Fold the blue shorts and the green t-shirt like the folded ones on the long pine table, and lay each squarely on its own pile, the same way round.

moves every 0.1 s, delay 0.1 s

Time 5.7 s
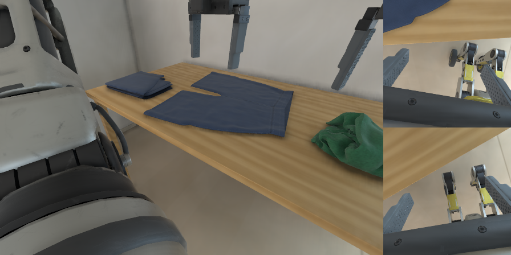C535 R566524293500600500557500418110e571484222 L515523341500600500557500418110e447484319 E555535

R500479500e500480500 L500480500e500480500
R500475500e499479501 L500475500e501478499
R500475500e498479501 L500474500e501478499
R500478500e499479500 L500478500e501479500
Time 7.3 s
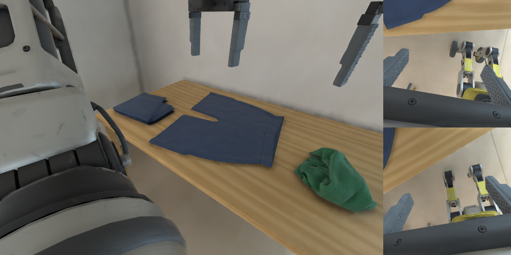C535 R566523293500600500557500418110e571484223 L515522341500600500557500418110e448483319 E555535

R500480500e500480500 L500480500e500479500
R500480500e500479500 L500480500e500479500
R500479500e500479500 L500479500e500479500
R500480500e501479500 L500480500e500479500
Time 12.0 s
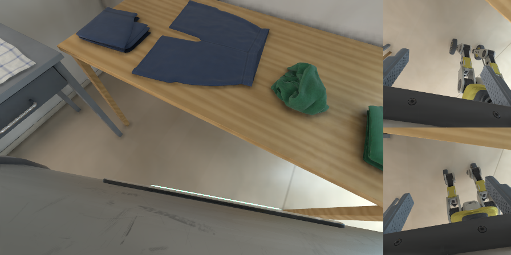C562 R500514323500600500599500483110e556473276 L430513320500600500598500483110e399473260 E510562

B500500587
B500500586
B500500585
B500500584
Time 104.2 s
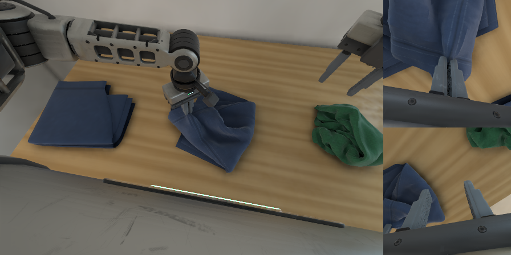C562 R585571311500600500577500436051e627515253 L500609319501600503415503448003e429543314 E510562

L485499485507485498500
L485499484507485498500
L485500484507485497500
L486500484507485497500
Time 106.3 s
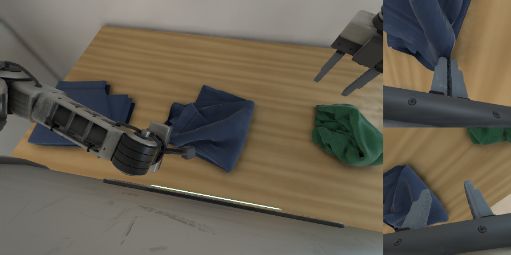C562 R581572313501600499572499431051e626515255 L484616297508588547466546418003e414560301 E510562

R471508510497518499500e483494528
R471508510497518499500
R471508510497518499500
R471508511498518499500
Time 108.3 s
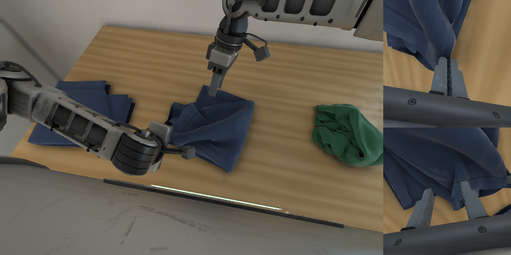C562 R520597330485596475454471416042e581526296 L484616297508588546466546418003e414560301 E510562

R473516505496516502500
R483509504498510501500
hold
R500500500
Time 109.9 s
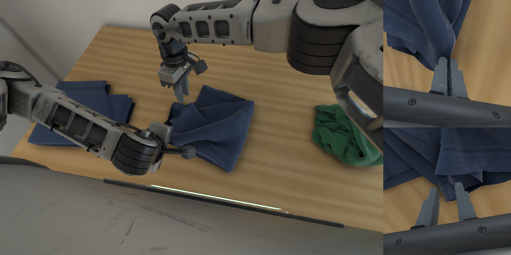C562 R497607332514598488455495411024e546531298 L484616296508588546466546418003e415560301 E510562

R500511499502498497500
R502514499
R502515499
R502516499
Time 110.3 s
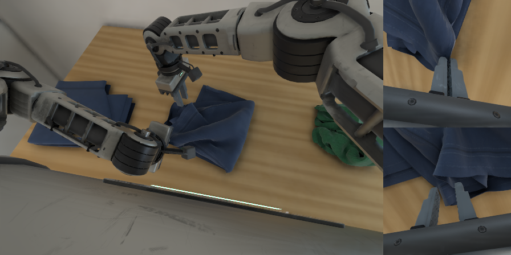C562 R497612332519598491458500409024e541533297 L484616296508588546466546418003e414560300 E510562

R503517498
R502517498
R502515499
R501509500
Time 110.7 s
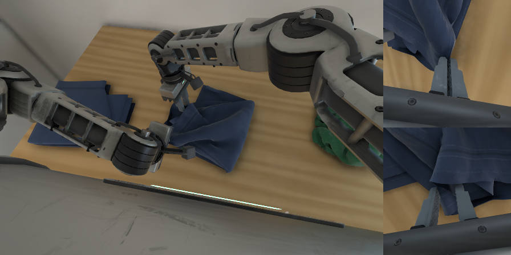C562 R498619331518598491458500409024e541537296 L484616296508588546466546418003e414560301 E510562

R501503500
hold
hold
R500500500500500500490
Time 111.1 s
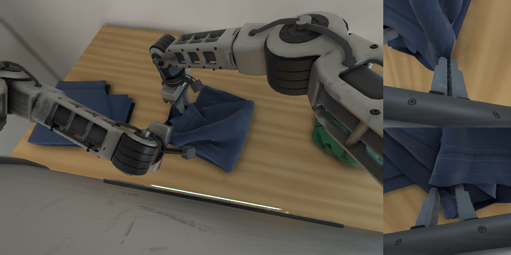C562 R498621331518598491458500409024e541539296 L484616297508588546466546418003e414560301 E510562

R500500500500500500490
R500500500500500500491
R500500500500500500493
R500500500500500500495
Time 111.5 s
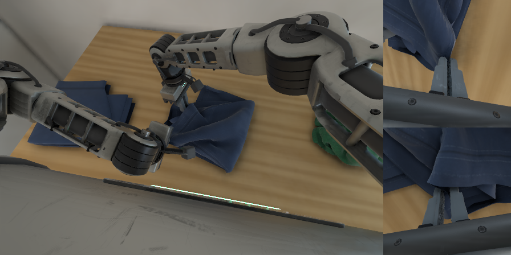C562 R498621331518598491458500409005e541539296 L484616297508588546466546418003e414560301 E510562

hold
R500500500500500500495
hold
hold
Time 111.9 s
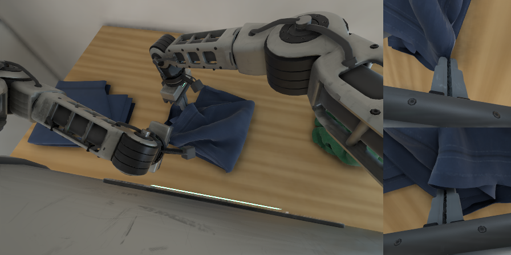C562 R498621331518598491458500409002e541539296 L484616296508588546466546418003e414560301 E510562

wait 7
R500495503501499501500
R499490506501498502500
R499487508501498503500
R499488508501499503500
R500490509502498503500
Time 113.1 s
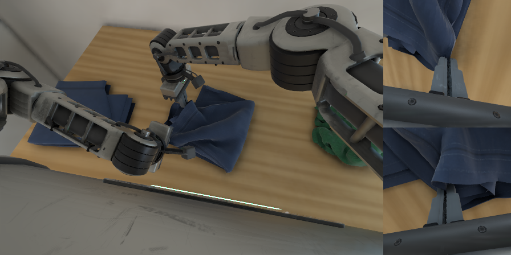C562 R498618333516598493460500408002e542537297 L484616296508588546466546418003e414560301 E510562

R499493510502498504500
R498495512502498504500
R497496513502498505500
R495497514502498505500
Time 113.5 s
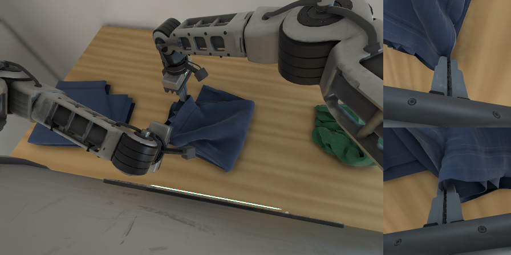C562 R497614337511599496462500407002e544535297 L484616296508588546466546418003e414560301 E510562

R496498514502498505500
R497499508
hold
hold
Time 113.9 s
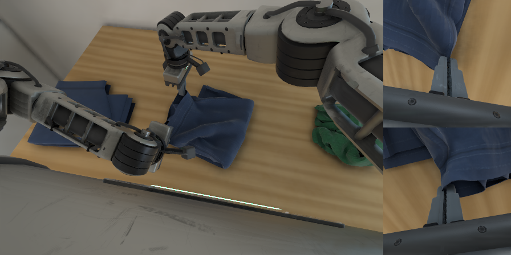C562 R496613342505600498465500406002e544536297 L484616296508588546466546418003e414560300 E510562

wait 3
L500502500498500500512
L499503500496500500517
L498499500493499501500
L496493500490499502500
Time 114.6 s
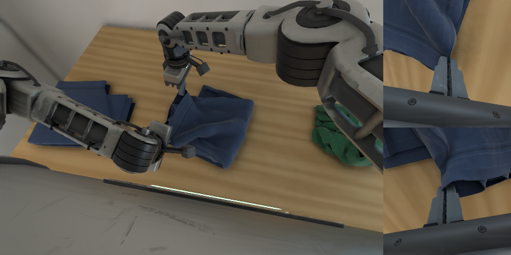C562 R496613342505600498465500406002e544536297 L484616296508590544466544417003e414559300 E510562

L494484500487500502500
L493479500485500502508
R499500501500500502500 L492482501485500498500
R499500501500500504500 L491488504486500493496
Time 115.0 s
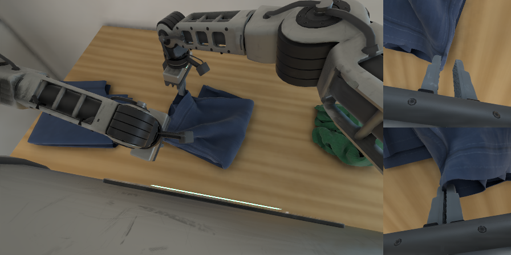C562 R496613342505600498465500406002e544536297 L482611296505596527466527410018e410552302 E510562

R499500500500500506500 L490492507488500489500
R499499500500500508500 L488494509489500487497
R500499500499501508500 L487495511490500486500
R500499500499501508500 L486495514490499485500
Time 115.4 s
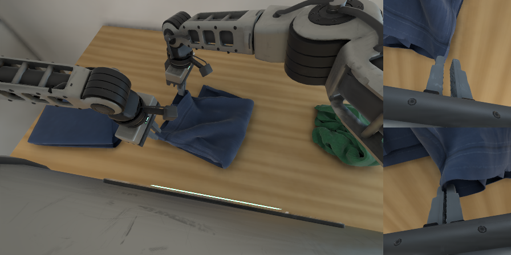C562 R495613342497600498465497406002e549536298 L478607299518598509468515406011e396544293 E510562

R500500500500500508500 L486496516490499485500
R500500500500500508500 L488496517490500485496
R500500500500500507500 L491497516489500485500
R500499500500500507500 L495497516489500485500
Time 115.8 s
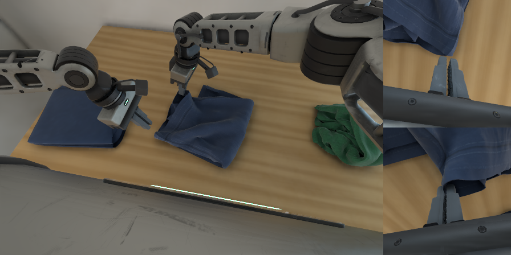C562 R495613342485599498465493407002e555536299 L472605306539592495472507404005e386537281 E510562

R500499500499501508500 L500498517491499484500
R500499500499501508500 L505499517493499484500
R501499500499501507500 L508504518494498483500e505507506
R500499501499501507500 L510508520495498483495
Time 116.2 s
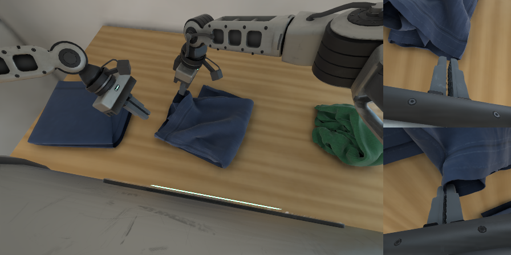C562 R495613342475597497465488407002e561538298 L471604313559579484474500403005e385538279 E510562

R499499501498501508500 L511512521496497483500
R500499500498501508500 L511514522497497483500
R500499500499501508500 L511515522497497482500
R500500500499501507500 L510513521496498483500
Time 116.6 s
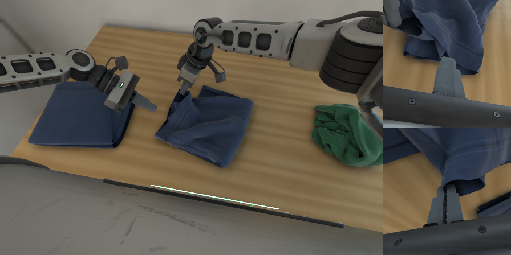C562 R495612342464593496465482408002e566540298 L476609322578561483478500402000e389545283 E510562

R500500500 L507508513498499490500
R500499500499500502500 L503503505500499496500
R500499499500500501500 L500500500
R500500500
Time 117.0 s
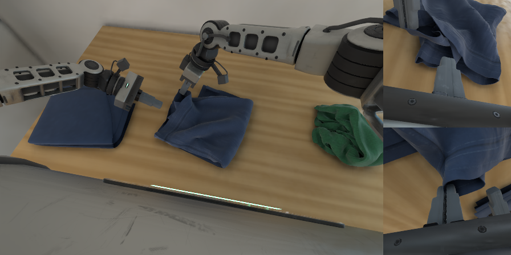C562 R495612342458591495466479408002e568542297 L479612328587547482480500402000e394553286 E510562

hold
hold
hold
L505504499
L511509498
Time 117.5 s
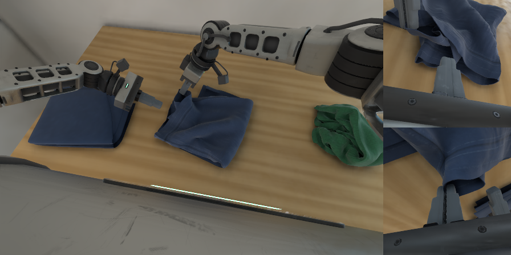C562 R496612342458591495466479408002e569542297 L479612328587547483480501402000e394553286 E510562

L514511497
L514511497
L514511497
L515511496e509506507
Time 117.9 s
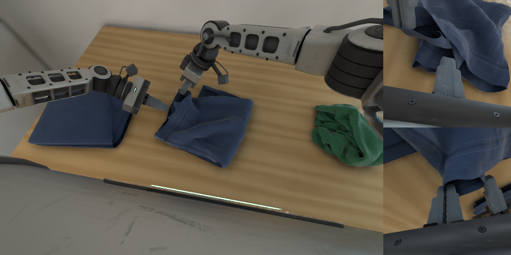C562 R496612342458591495466479408002e569542297 L484617327586548483480501402000e396556287 E510562

L517510496499501499500e510507507
L520508494e510510505
L521507493e510513503
R500501500 L522507493e511514502
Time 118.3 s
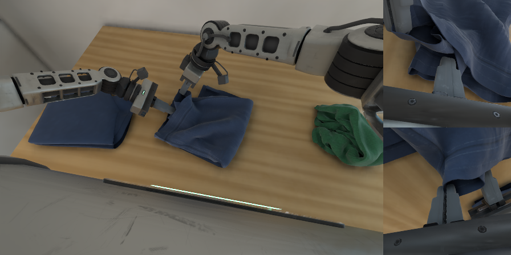C562 R496612342458591495466479408002e569542297 L489620326584552483480500402000e399556290 E510562

R499504500 L519506492e510514500
R498508499 L514505491e506513497
R497512497 L508504491e503512495
R496515496 L505503490
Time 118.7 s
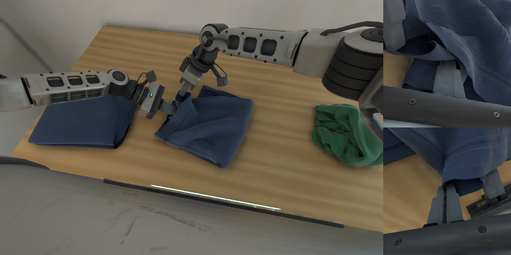C562 R495614342458591495466479408002e568543297 L494621325583553483480500402000e401557292 E510562

R496517496 L504503490498501492500
R496517496 L503503489
R497515497 L502503488498502492500
R497512498 L502503486
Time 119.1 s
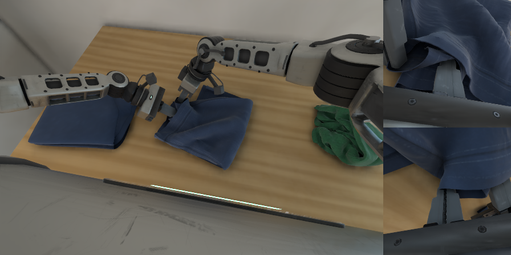C562 R493621340458591495466479408002e566547296 L494621322583553483479501402000e400557291 E510562

R498507498 L501503482497501492500
L499503478497501492500
L498502477497502492500
L498503476
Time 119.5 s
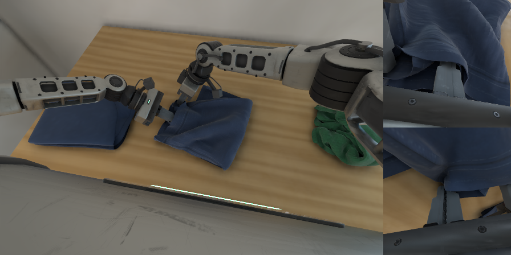C562 R493623339458591495466479408002e565548296 L492621317582554480475501403000e398556289 E510562

L498503476496501492500
L499502477
L500503483496499492500
L502503488
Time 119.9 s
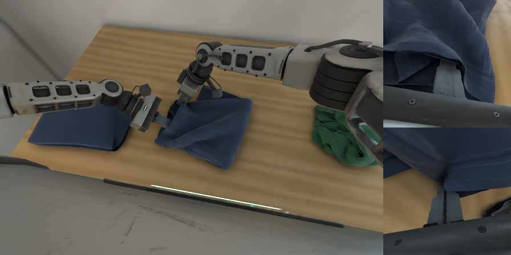C562 R493623339458590495466479408002e565548296 L490621310581553476471502404000e395556286 E510562

hold
hold
L503503493497497497500e499502498
R500501501 L503502494498497502500
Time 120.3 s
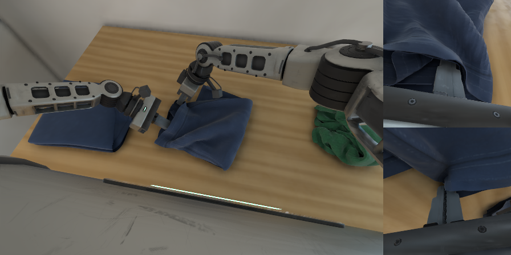C562 R493623339458590495466479408002e565548296 L490621310581554476470502405000e395555286 E510562

L503501496499497504500
L502500499501497506500
L501499501502499508500
L500498501502500509500
